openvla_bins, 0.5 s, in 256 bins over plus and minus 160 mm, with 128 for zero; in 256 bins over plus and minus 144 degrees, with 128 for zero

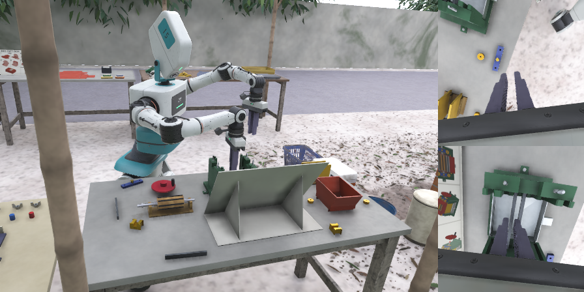R 63 108 1428, -5 93 38, -29 -37 88, 12. L 172 -74 1636, -5 92 38, -71 -30 64, 16. Base. Camera 748, 5 -93 -37

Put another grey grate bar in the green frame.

106 88 78 128 144 133 52 128 128 128 128 128 128 32 128 128 128
